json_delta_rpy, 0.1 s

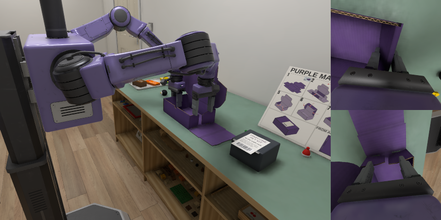R 572 -112 879, 0 0 -100, -100 1 0, 72. L 568 102 834, 0 -9 -100, -2 100 -9, 35. Base. Camera 9 -788 1274, 44 80 -42, 88 -48 1

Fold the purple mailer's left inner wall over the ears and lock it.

{"left": {"position": {"x": 0.1, "y": 0.9, "z": -2.4}, "rotation": {"roll": 0.8, "pitch": -0.1, "yaw": 0.0}}}
